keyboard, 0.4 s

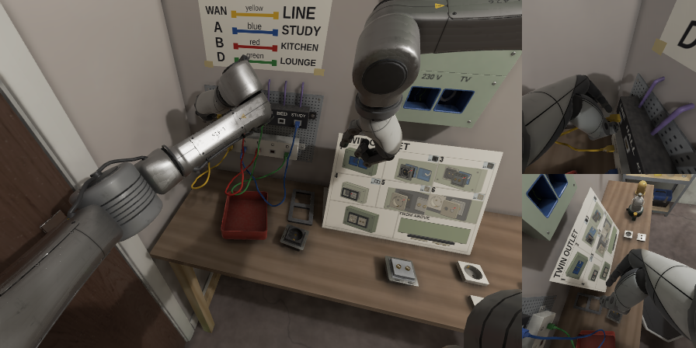R 202 291 425, -28 78 56, 82 49 -28, 11, tips 15 31 134, 16 70 135, 7 47 80, -11 44 71. L -136 336 677, 8 77 63, 100 -3 -9, 11, tips 15 -31 134, 17 -71 135, 7 -46 79, -11 -44 71. Base. Head -17 41. Camera 1423, 0 65 76, 100 0 0

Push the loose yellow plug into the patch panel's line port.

R> x1 L> a3 r23 s16 k2 x1
